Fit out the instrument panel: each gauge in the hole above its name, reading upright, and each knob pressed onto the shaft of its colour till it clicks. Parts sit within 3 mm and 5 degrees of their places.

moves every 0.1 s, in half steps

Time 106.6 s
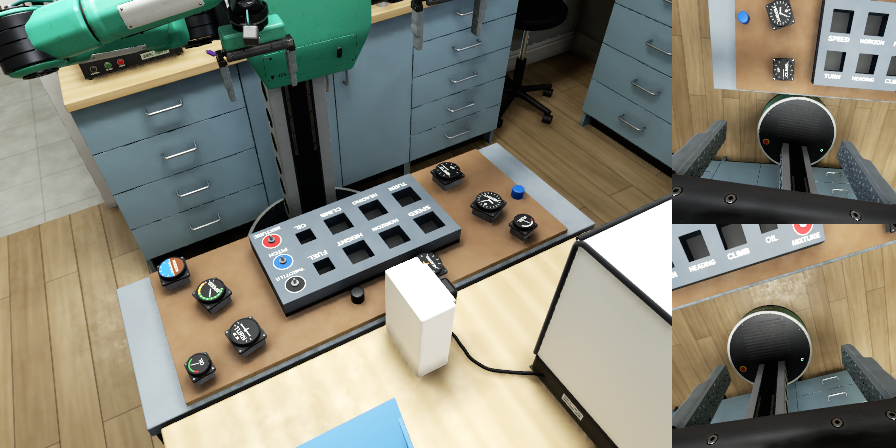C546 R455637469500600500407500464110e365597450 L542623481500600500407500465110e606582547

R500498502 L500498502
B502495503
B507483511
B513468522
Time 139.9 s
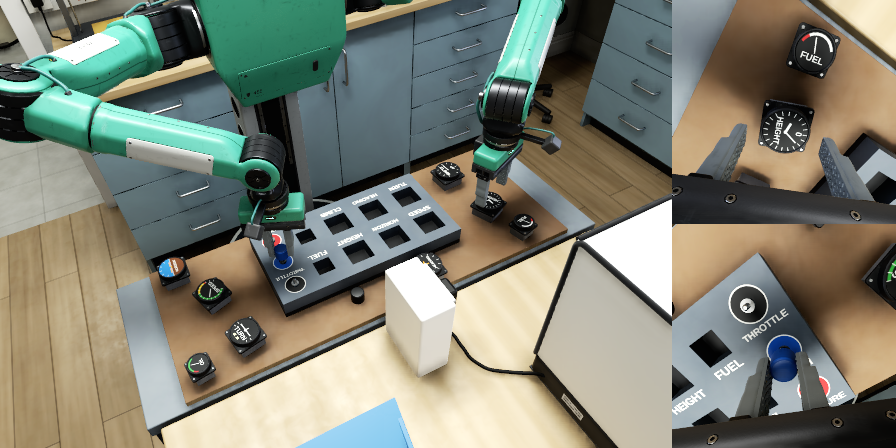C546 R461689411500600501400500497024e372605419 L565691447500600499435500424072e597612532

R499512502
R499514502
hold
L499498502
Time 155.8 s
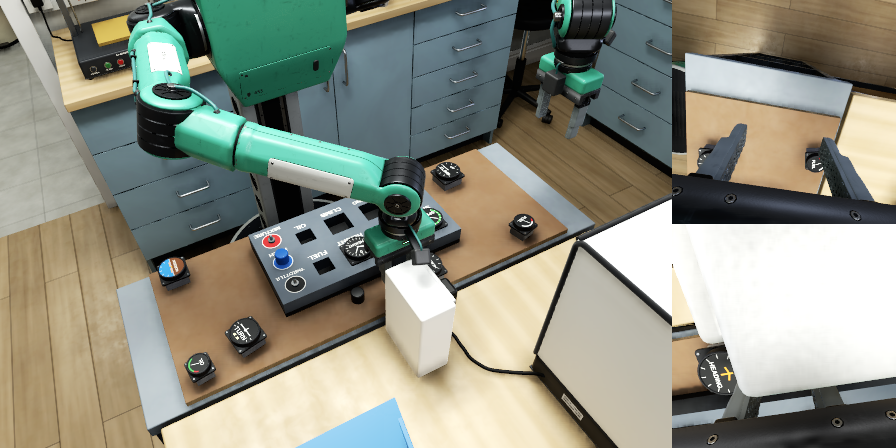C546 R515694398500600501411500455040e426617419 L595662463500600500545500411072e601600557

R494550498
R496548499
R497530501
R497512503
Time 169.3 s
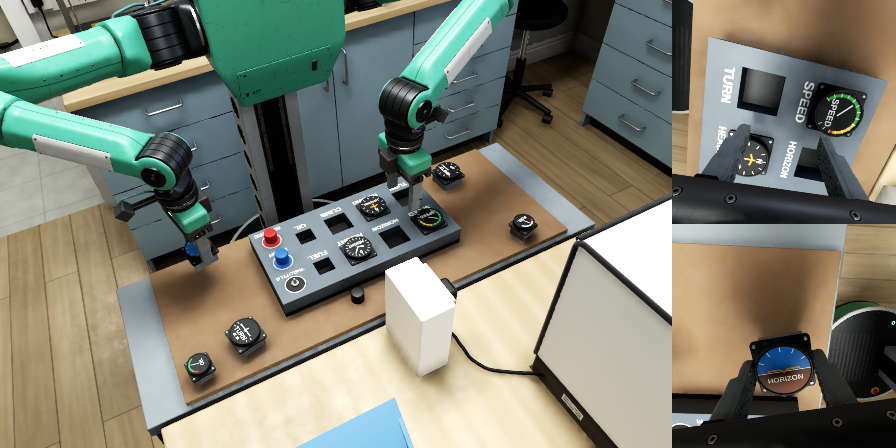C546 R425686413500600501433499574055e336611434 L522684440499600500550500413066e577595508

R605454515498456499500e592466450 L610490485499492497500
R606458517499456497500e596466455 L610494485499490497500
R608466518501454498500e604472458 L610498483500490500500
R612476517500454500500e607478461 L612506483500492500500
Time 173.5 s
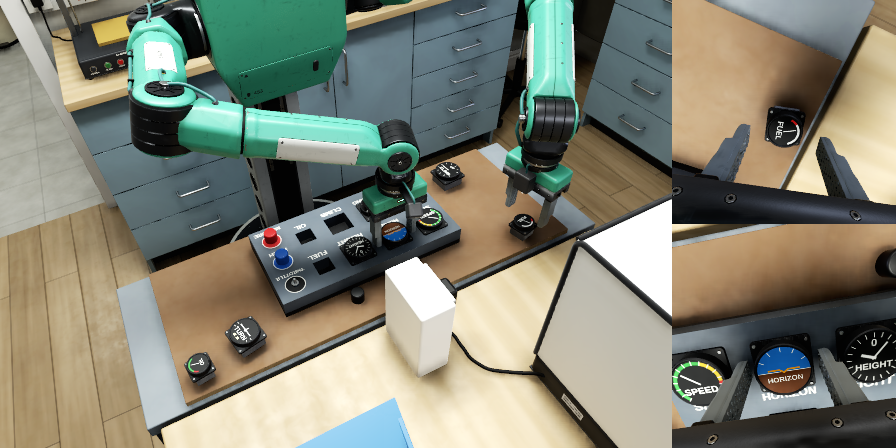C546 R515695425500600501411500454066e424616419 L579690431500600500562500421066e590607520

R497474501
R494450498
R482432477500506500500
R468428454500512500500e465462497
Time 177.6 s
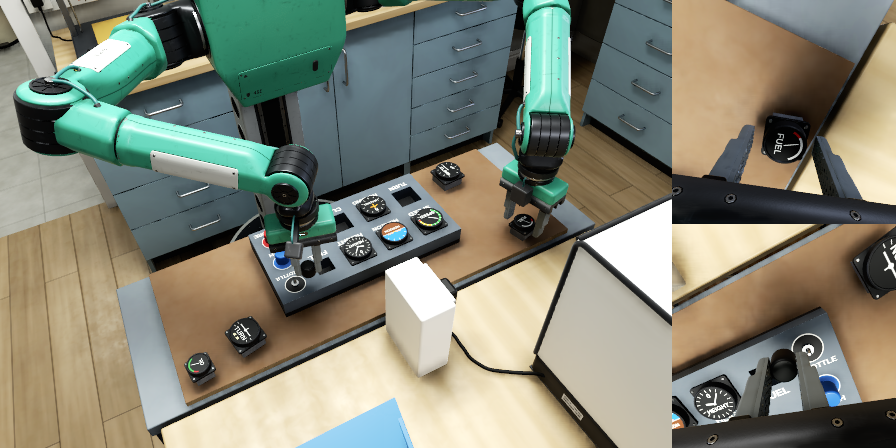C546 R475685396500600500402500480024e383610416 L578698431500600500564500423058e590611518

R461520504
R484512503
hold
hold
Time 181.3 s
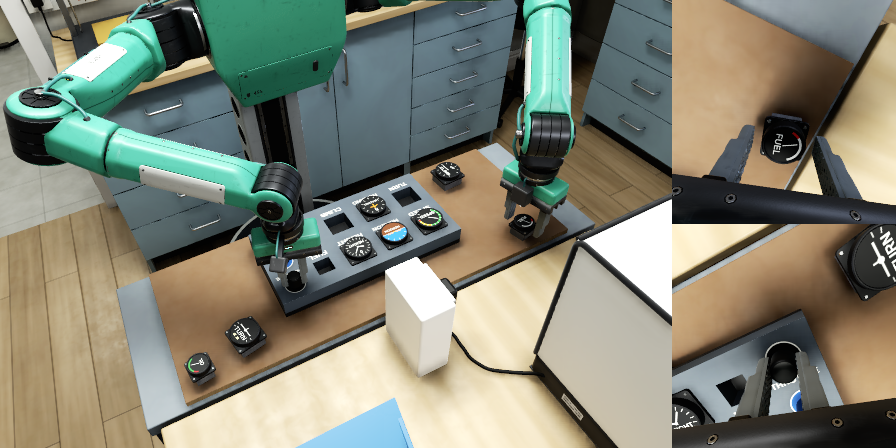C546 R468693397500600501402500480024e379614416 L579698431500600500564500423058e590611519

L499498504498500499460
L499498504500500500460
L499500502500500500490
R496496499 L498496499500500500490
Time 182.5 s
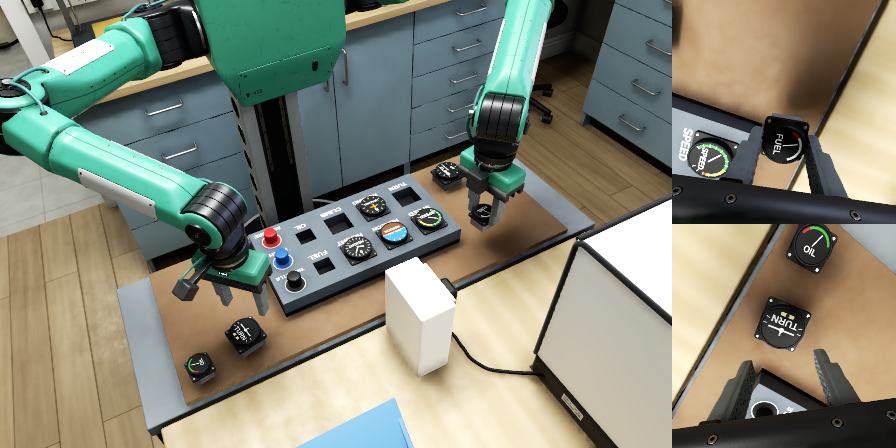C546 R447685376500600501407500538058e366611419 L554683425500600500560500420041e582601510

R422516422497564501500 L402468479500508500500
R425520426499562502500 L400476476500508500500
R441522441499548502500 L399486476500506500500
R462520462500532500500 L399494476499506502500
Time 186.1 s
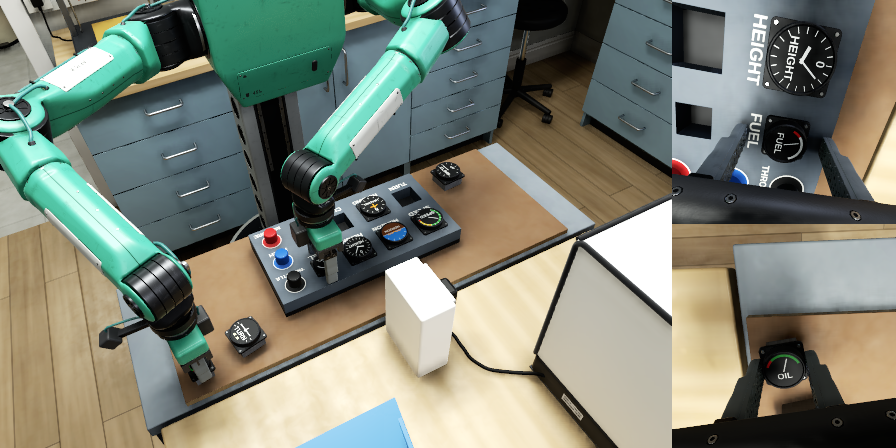C546 R430698358500600501443499582041e363618419 L479694406500600500545500411072e535609476

R510452516498492499500 L519462521
R525436541498478499500e496466505 L541460543
R537430567500464500500e493462508 L561470564
R549440583500454500500 L576480577500498500500
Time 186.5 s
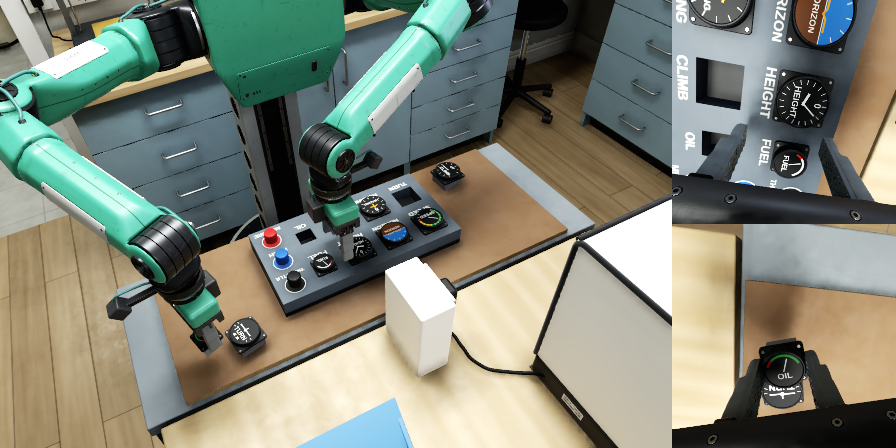C546 R436686367500600500428500570041e361612421 L489687416500600499545499411072e545602482

R553456590502448501500 L578486578
R554468593502446501500 L574490576500498500500
R554472595500444500500 L574492576502496501500
R555476597500444500500 L574494576e571480561
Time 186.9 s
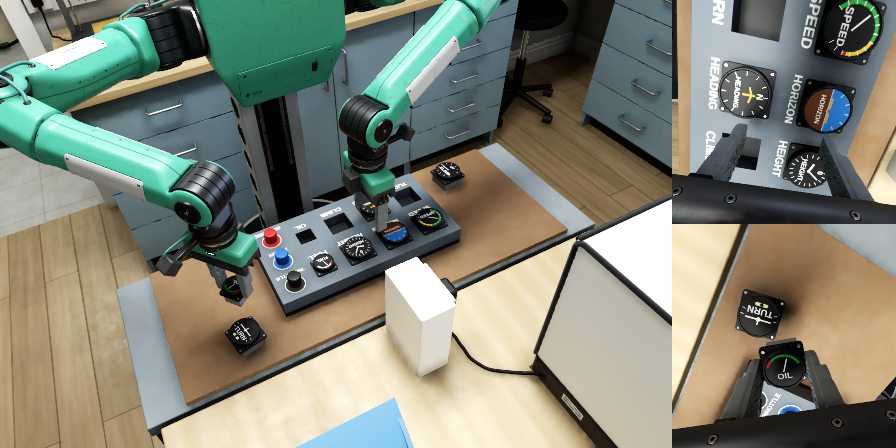C546 R446680386500600500407500537041e361608421 L505685431500600499547500412072e562597494

R557478596500444500500 L574494576
R557484596502444501500 L576496577500498500500
R557492598503444499500e538490491 L576500577
R557500598501444498500e543490491 L574502576
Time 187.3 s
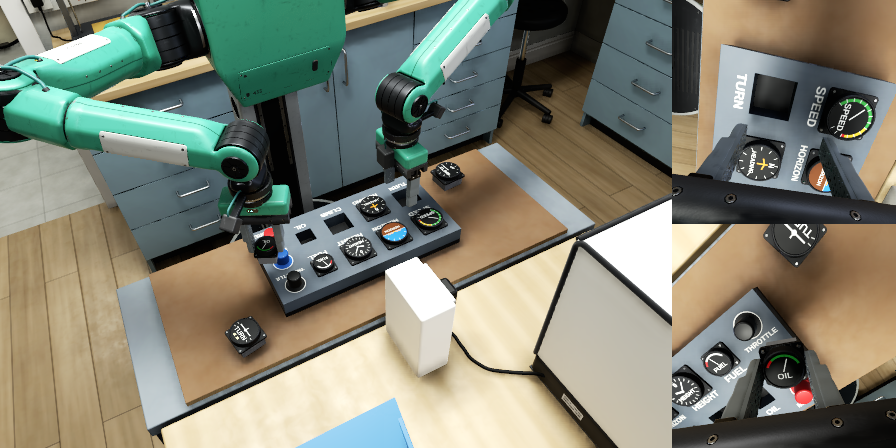C546 R458677406500600500400500497041e366606420 L520685447500600499548499412072e577594509

R556508595500444500500 L574504576500498500500
R552522592500446500500 L574506576e554500580
R548536585500452500500 L574512576503498499500
R537542562501464498500 L572512576503498499500
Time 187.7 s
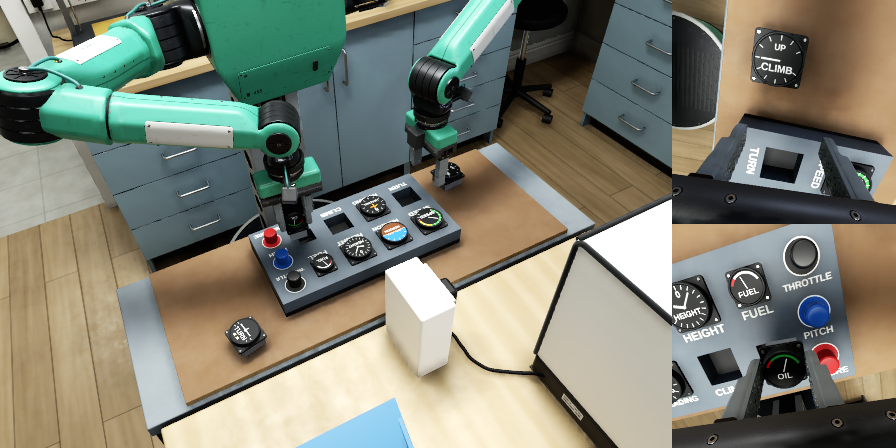C546 R469683424500600500408500461041e377606418 L536687462500600499549499413072e589594526

R521538538502478501500 L569514573e552532588
R507524517 L555516558e544542573
R501508504500498500500 L538516539500498500500e528536549
L517510520
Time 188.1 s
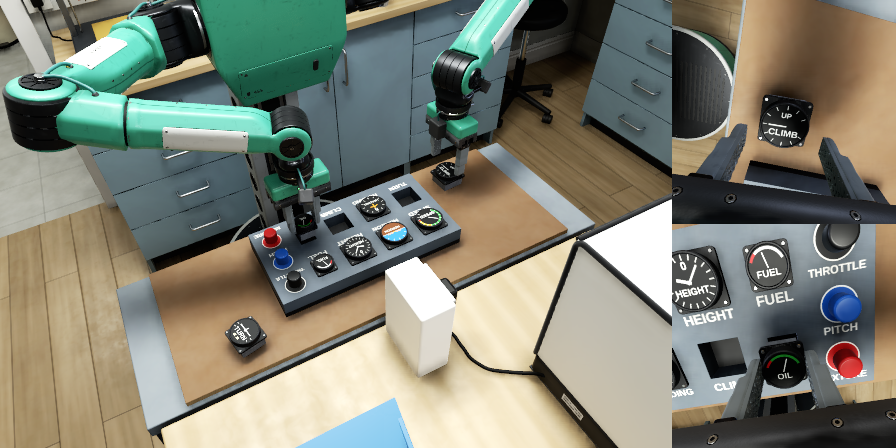C546 R471687427500600501411500455041e381609416 L547690473500600499550499413072e598600542

hold
L497498501
hold
R499498502 L499500502
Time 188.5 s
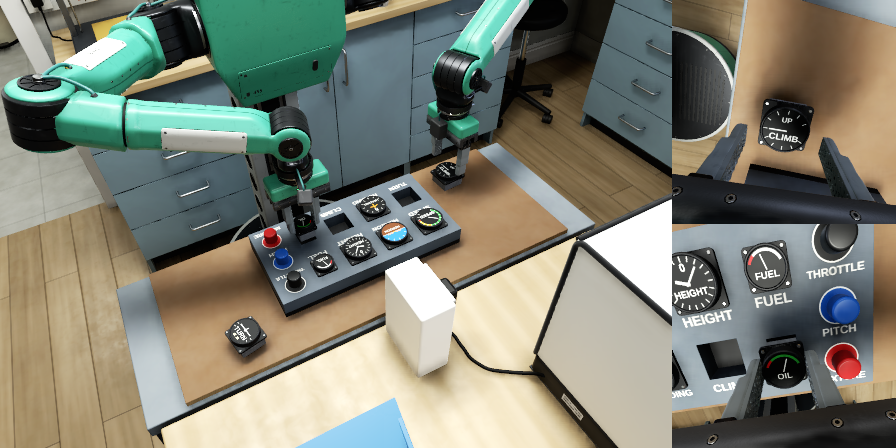C546 R471687427500600501411500455041e381609416 L547691473500600499550500413072e598601543

R499500504 L500516500
R497504503 L498532499
R497516501 L498536499
R497528501 L500528500501502498500
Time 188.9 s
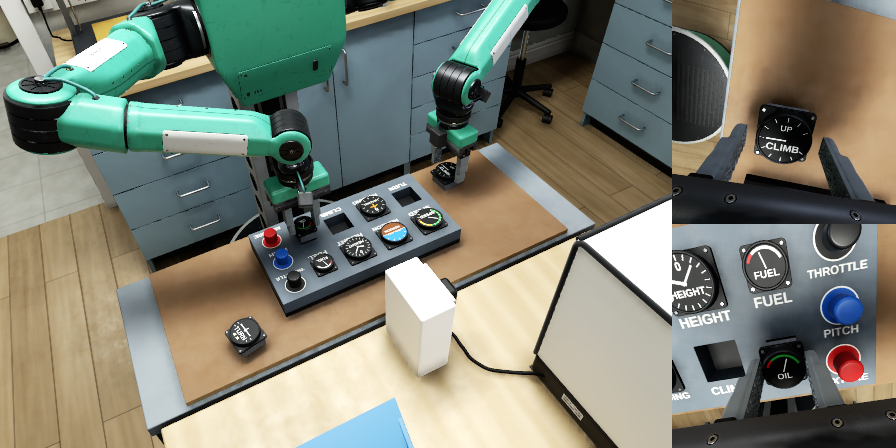C546 R471690427500600501411500455041e381610416 L547697473500600500550500413072e598603541

R499532502 L499516502
R499528502 L497504501500500500500
R499516502
hold
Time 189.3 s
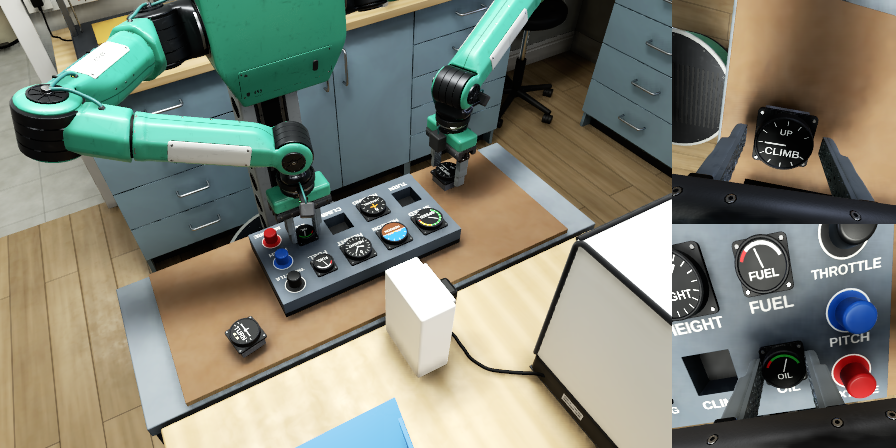C546 R471695427500600501411500455041e382613415 L547698472500600500550500413072e598604540

hold
R497498501500500500529 L499498502500500500460
L499498502500500500460
L499498502500500500460
L499498502500500500490
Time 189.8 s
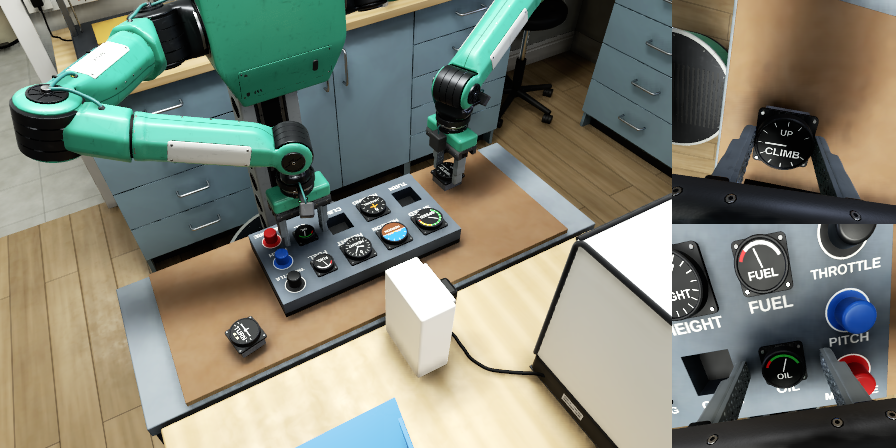C546 R471695427500600501411500455070e382613415 L547698473500600500550500413055e598605540

R499494502 L497494501500500500490
R499476502 L492476498500504500490
R495454496500506500500e496476505 L483452493500512500500
R482448465500528500500e479474508 L459436476498530499500
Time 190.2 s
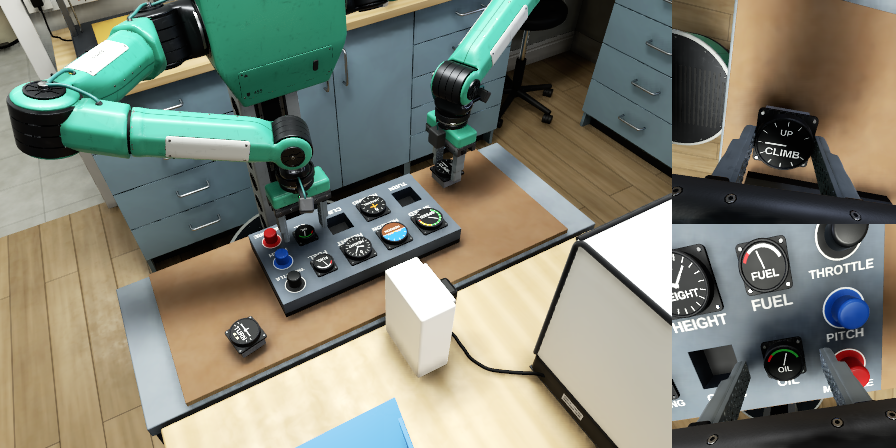C546 R471690427500600501410500456070e381610416 L546694472500600500546500411055e598603540

R468456431500550500500e463482509 L436430463500548500500
R456472408500564500500e457494509 L417440450500560500500
R453484403500570500500e462500509 L411454444500566500500e452476415
R456490402500572500500e468502507 L407468443500570500500e445484409
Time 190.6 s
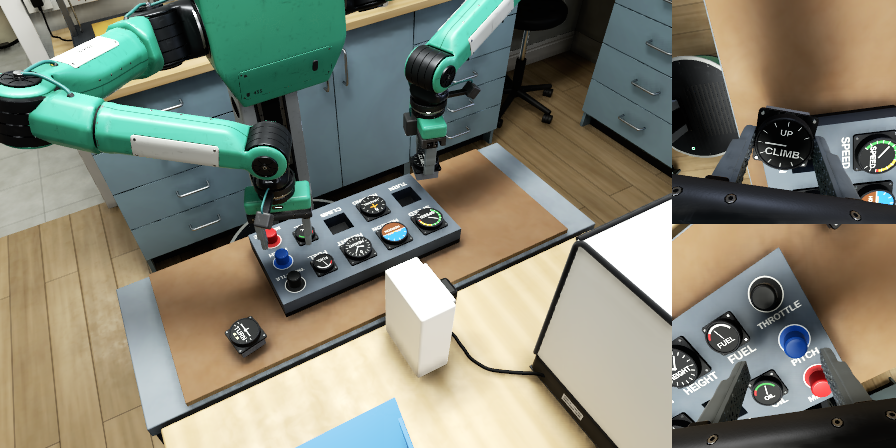C546 R463684410500600501400500497070e372608418 L530682462500600500508500400055e590596527

R457494404498572499500 L407474443500572500500e441492408
R457504404497572501500 L404486444499572502500e441506410
R457512406499572502500 L405494442497574501500e438514413
R457522406500570500500 L405502442497574501500e431522413
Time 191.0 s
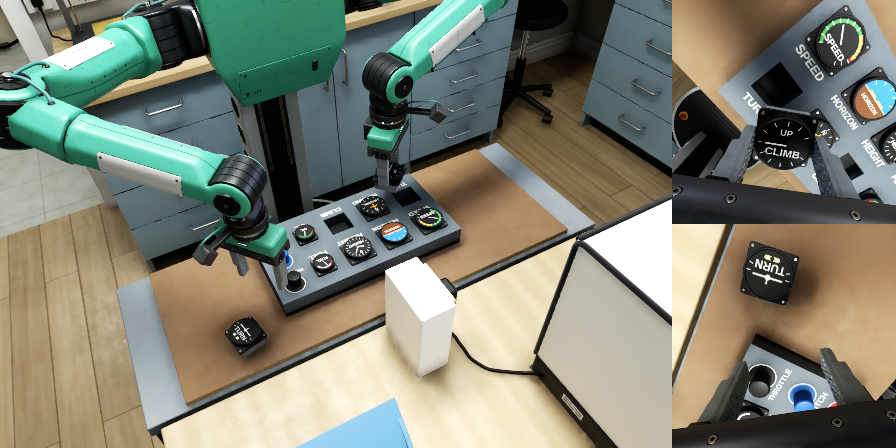C546 R454685389500600501412499547070e368609419 L511679450500600500457500410055e578596508

R460528409498566499500 L405508442500572500500e430526417
R468528431497552501500 L407516443500572500500e425532419
R481522456497534501500 L412522447497568501500e426536428
R492512480498516499500 L436528463497552501500
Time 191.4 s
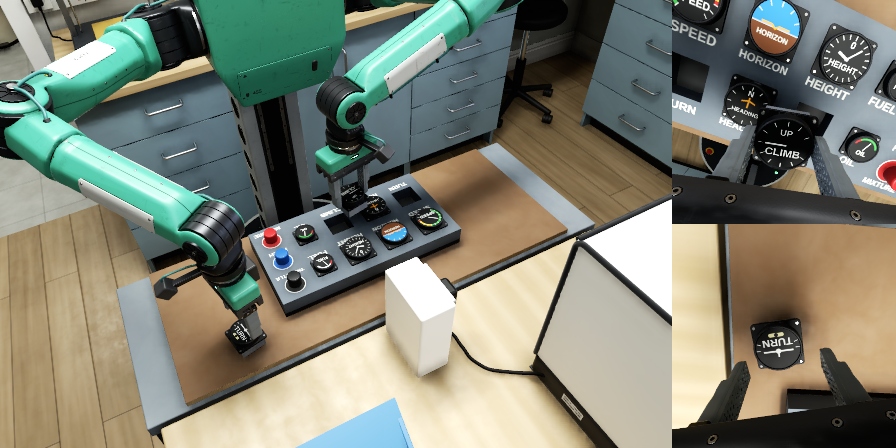C546 R447691374500600501436499577070e368612418 L491682437500600500418500443055e562601492

L462530480497532501500
L485520493500514500500
L497506501500504500500
L502498501
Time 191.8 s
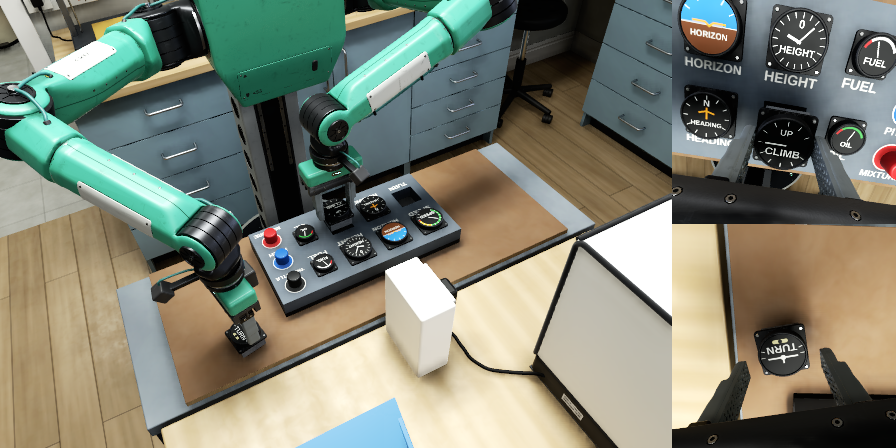C546 R447691373500600501438500578070e368612418 L486686434500600500410500456055e558605488

hold
L501498503
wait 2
R503496503
hold
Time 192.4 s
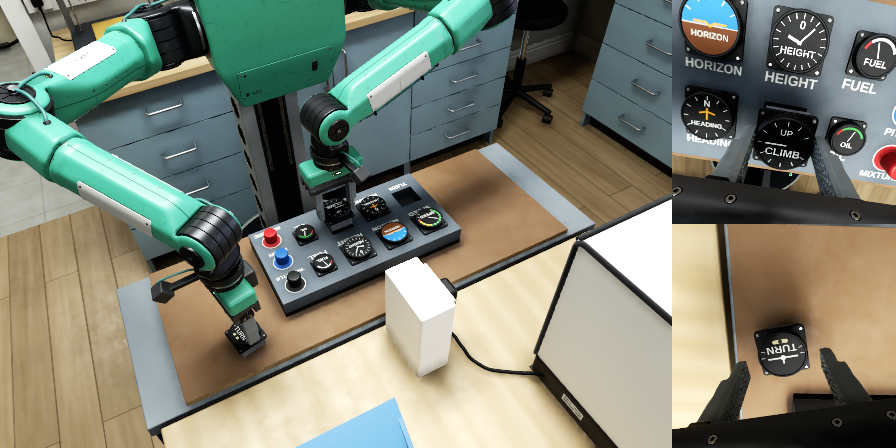C546 R447691373500600501438500578070e368612418 L486686434500600500411500455055e558605488

hold
hold
R501516503500502500503 L501502503
R501534503 L503506503
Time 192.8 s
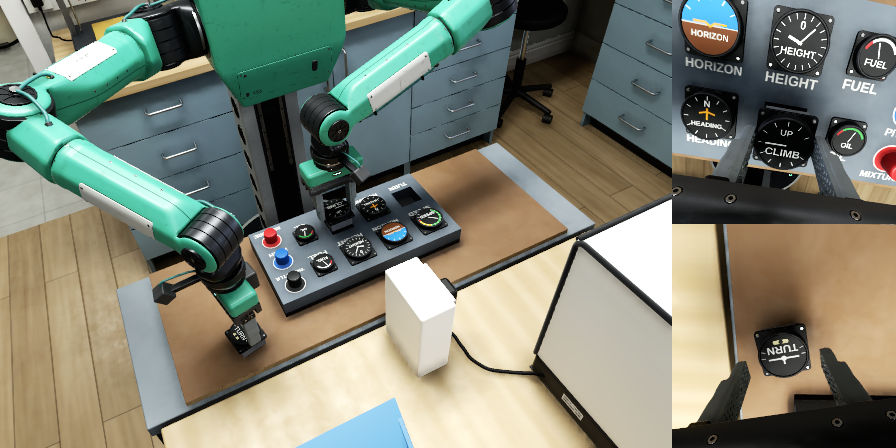C546 R447693373500600501438500579072e368613418 L486687434500600500411500455055e558605488

R501538503 L503518503
R501528503 L501528503
R501516503 L501532504
L499528504
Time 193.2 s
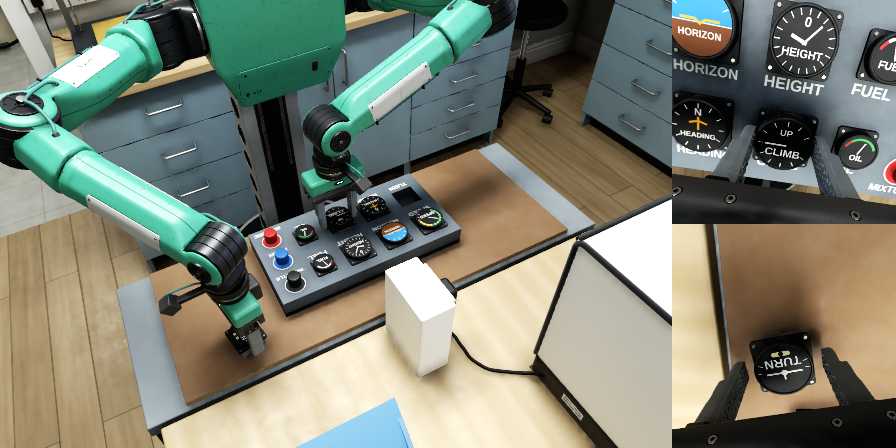C546 R448699373500600501438500579073e369616417 L486693434500600500411500455055e558608487

L499514502
L499504502
hold
hold
R501498503499500502460 L499500502499500502517
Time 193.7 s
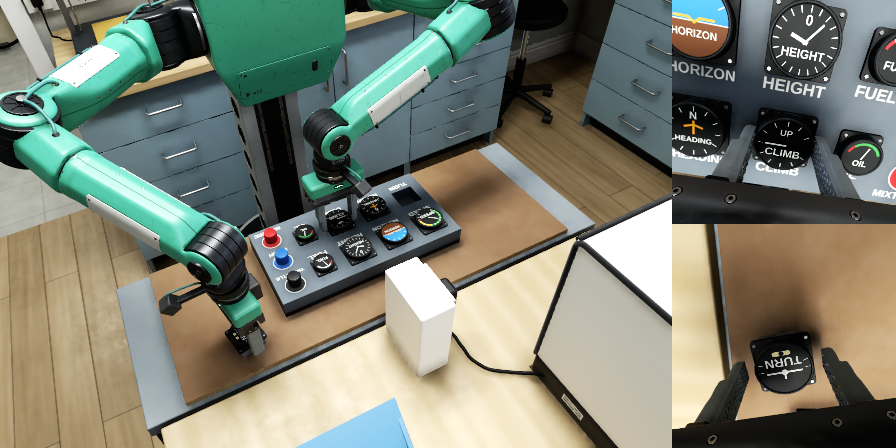C546 R448699373500600501438500579073e369616417 L486694434500600500411500455055e558610486

R501498504499500502460
R501496504500500500460
R499496502500500500490
R503486505500502500490 L501484504
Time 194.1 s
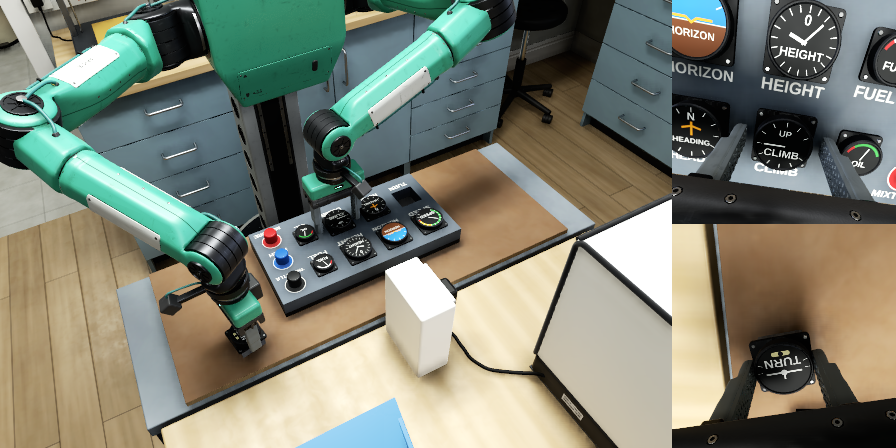C546 R447699373500600501438499579055e370616417 L486694434500600500410500455072e558610487

R508464509500504500490 L503460505
R520444523500512500500 L520442511
R538432544500526500500 L550440527e540462538
R554428559500534500500 L579450542
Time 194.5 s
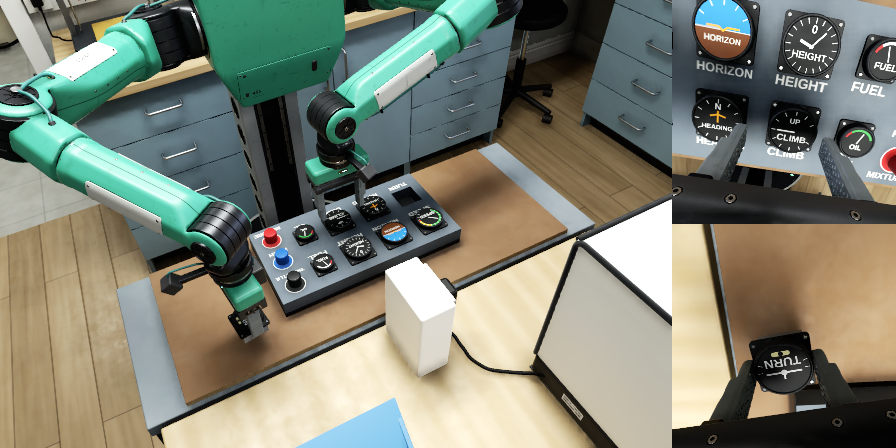C546 R451690377500600501446499584055e370612418 L490685436500600500411500455072e562604491

R560428563499538502500 L595464549
R563442566499540502500e540460500 L601476551
R567460572500544500500e547466498 L601482551
R570478577500548500500e551474498 L601486553
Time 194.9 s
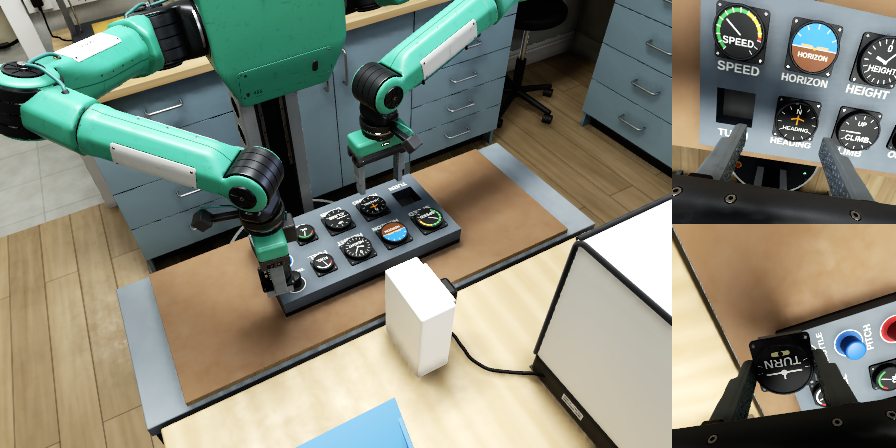C546 R464678391500600500473500596055e377603418 L511679446499600499411499455072e578601507

R571488579500550500500e558480497 L601488553
R573494580500550500500e561482499 L602494554
R574496578500548500500e565484500 L602504554
R574500578500548500500e571484502 L601512551
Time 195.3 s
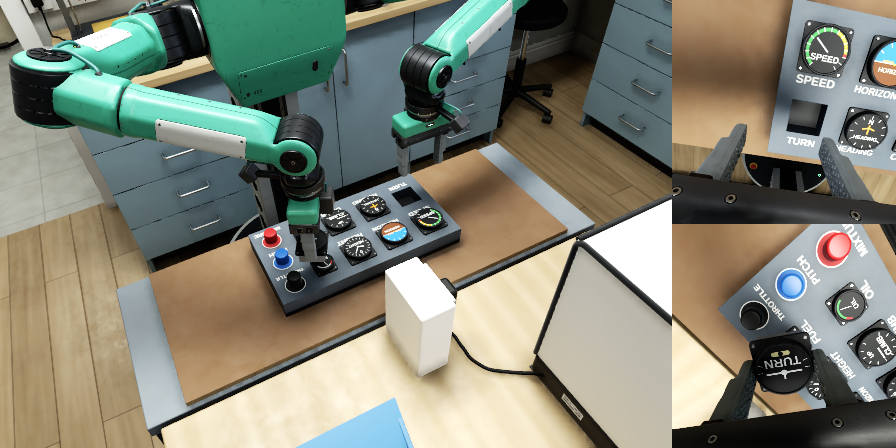C546 R479677407500600500508500600055e389599418 L532678457499600499410499455072e592602526

R573502580500550500500e577488504 L599516551
R571504579500550500500e580490507 L599522551
R571504579501550498500e580488511 L597528552
R572506578501550498500 L595534549
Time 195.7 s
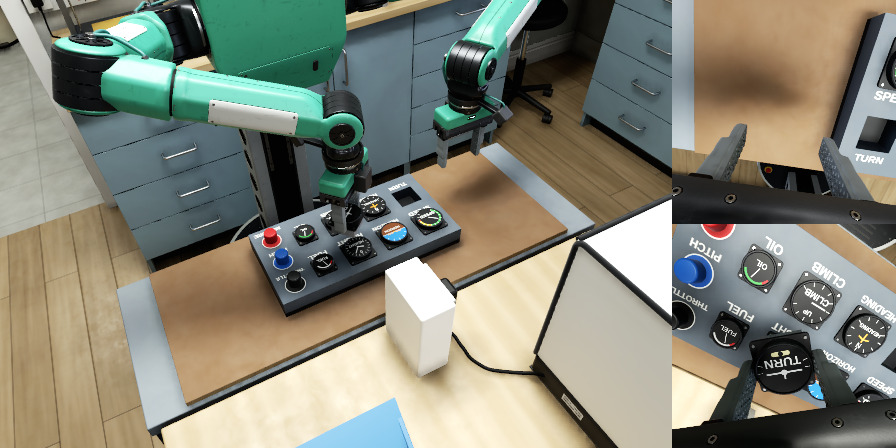C546 R493678421499600501538500592055e405595420 L550682466499600499410499455072e600607545

R572508578500550500500 L594536549
R570510577500548500500 L594540549e515528570
R570510577500548500500 L592544548
R568514576500548500500 L585532544
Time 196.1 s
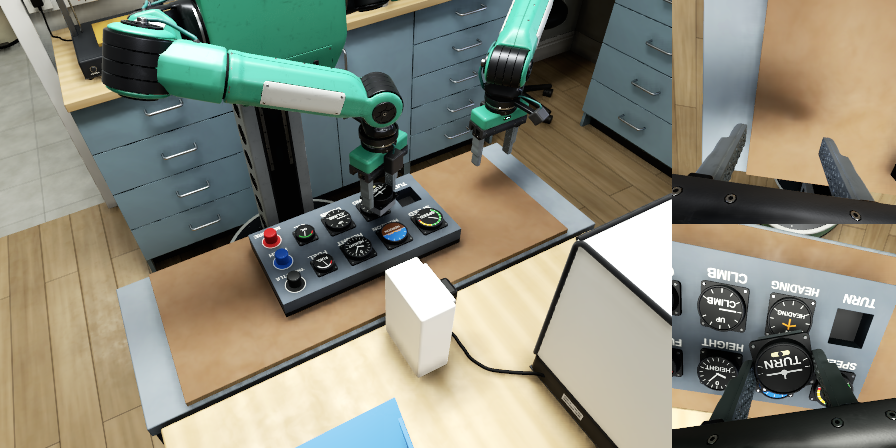C546 R510680439499600501571500571055e423594424 L573692477499600500411499455072e604613562

R568520576498548499500 L576512539
R557524564499542497500 L554470528
R537528543501528498500 L525424512e497478528
R516524522501516498500e532512512 L502392501
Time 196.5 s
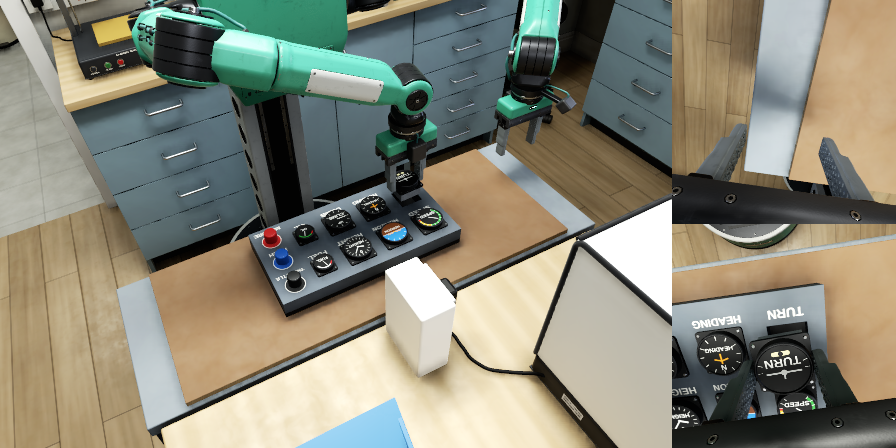C546 R522686452500600500588500547055e438595430 L586687483499600499411499455072e605614573

R501512509e517504507 L493382496
L496392499
L499410502
R499498502 L499438502
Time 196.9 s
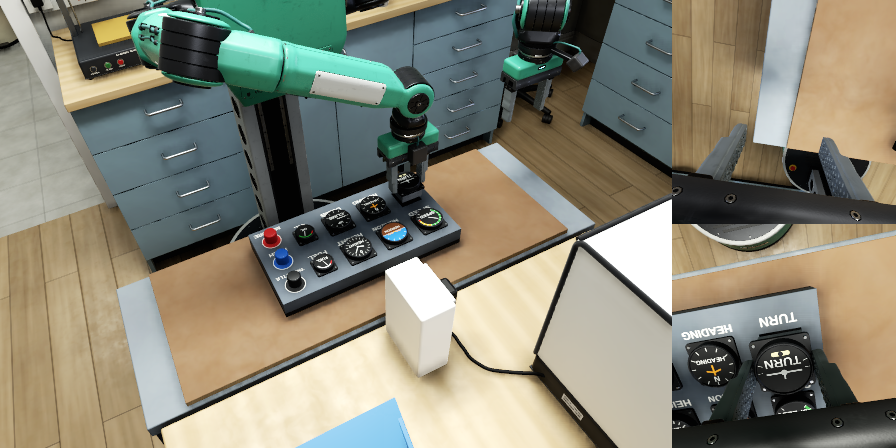C546 R523687453500600500589500545055e440595431 L585668483500600499410499455072e604608575

L497470501
L496492501
hold
hold
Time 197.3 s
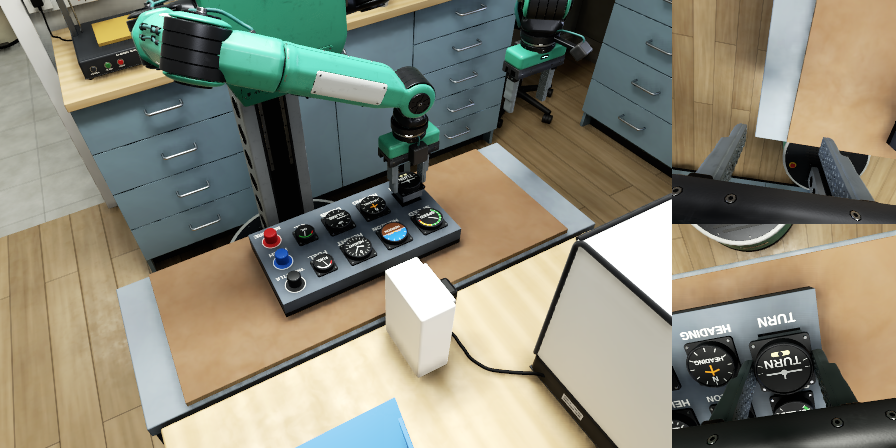C546 R523687453500600500589500545055e440595431 L585662483500600500411499455072e603607575

hold
L497498501
R494498498
hold
hold
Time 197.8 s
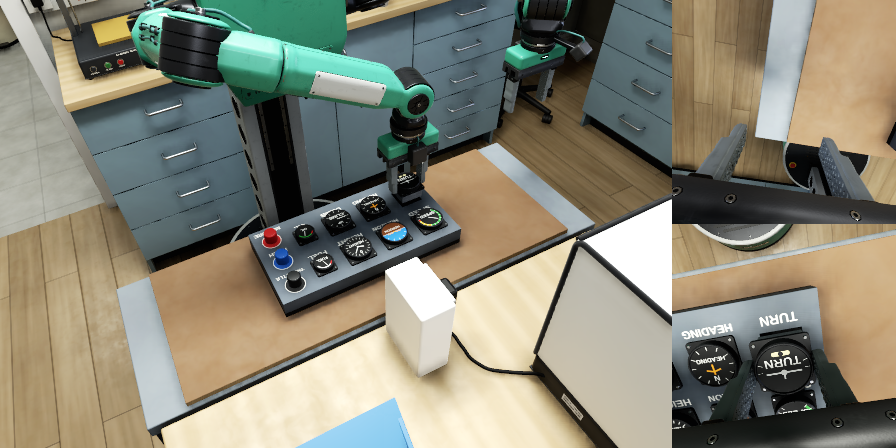C546 R523687453500600500589500545055e439595431 L585662483500600500411500455072e603607575

hold
R498500499
R498506499498500499500
R498518499
R497528501
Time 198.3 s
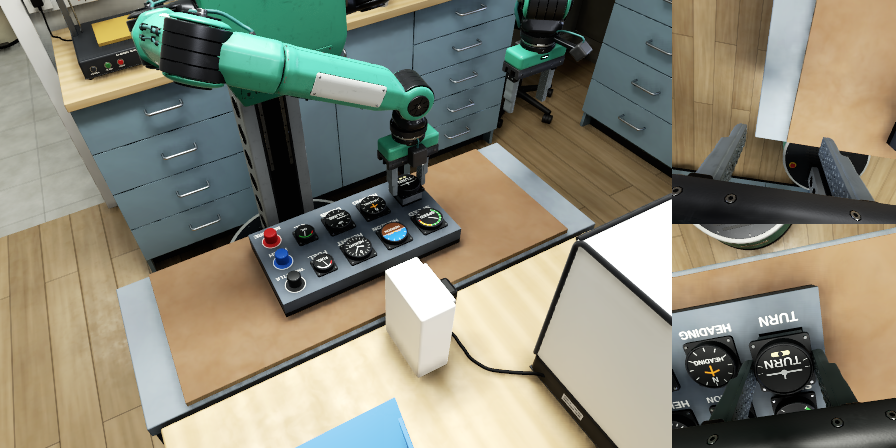C546 R523689453500600500589500545055e440595431 L585662483500600500411500455072e603607575

R496530499
R496528499
R496516499
hold
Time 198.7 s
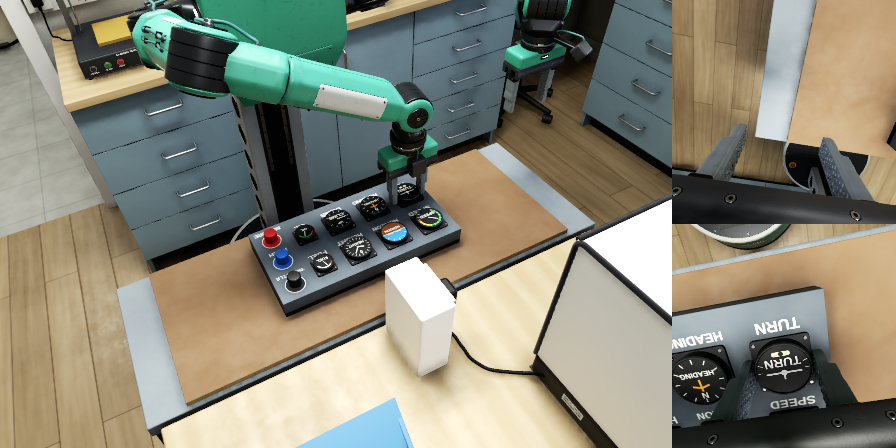C546 R523695453501600500589500545055e441599430 L585662483500600500411500455072e603607575

hold
R496498499500500500517
hold
R497498501
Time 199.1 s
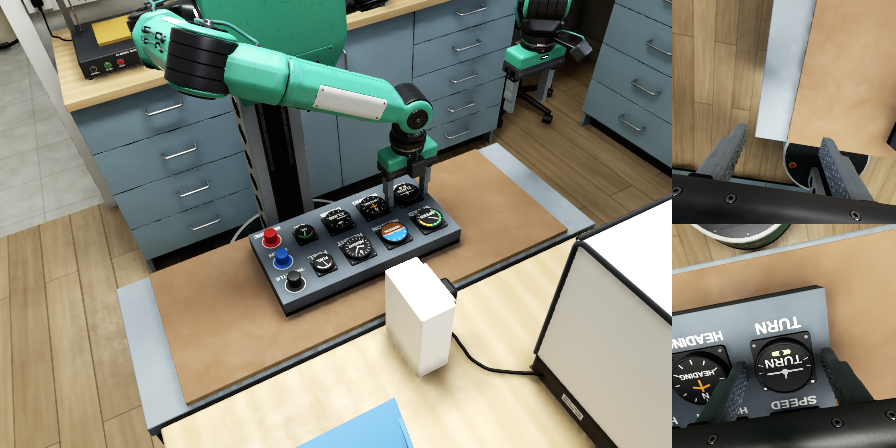C546 R523695453501600500589499545072e441599430 L585662483500600500411500455072e603607575

hold
R497494501
R497476501
R494454500
